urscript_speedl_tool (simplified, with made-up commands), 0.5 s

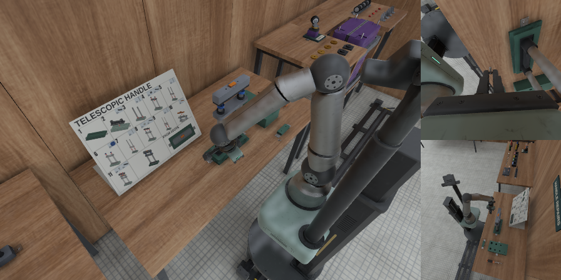R 103 805 644, 29 90 32, -55 -12 83, 8. Base. Camera 1633, 0 74 67, 100 0 0

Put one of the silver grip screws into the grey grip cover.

speedl(in_tool([-0.063, 0.090, -0.161, -0.33, -0.47, -0.39]), a=5)
rq_move(255)
set_base([0.000, 0.000, 0.000])
